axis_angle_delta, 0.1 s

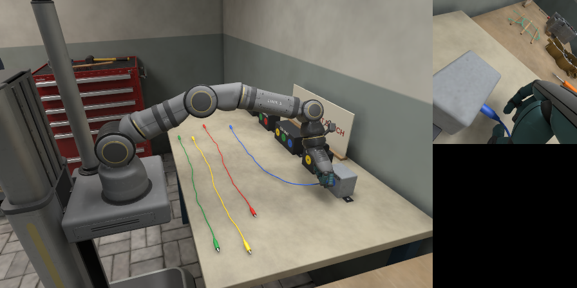R 627 -153 43, 10 15 -98, -10 -98 -16, 10, tips 15 23 90, 15 56 91, 5 36 60. Base. Camera 170 -705 535, 21 85 -47, 97 -26 -3

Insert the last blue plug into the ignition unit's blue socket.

position: -2.3 1.7 2.9; rotation: -0.14 0.04 0.99 3.5; gripper: 1.0; thumb: 0.0 0.0 0.0; index: 0.0 -0.1 0.0; middle: 0.0 0.1 0.3
base: 0.0 0.0 0.0
